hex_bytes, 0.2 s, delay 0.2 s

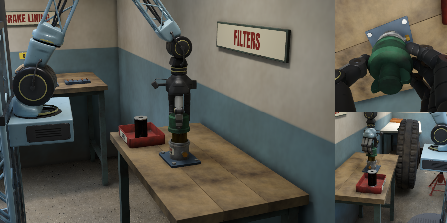R 42 453 1546, 1 100 0, 4 0 100, 71, tips 0 -50 176, 30 34 178, 0 45 178, -30 33 178. Camera 616, 0 26 96, 100 0 0

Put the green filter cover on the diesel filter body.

80480488C800800800A0B800800800800800800800800800800800800
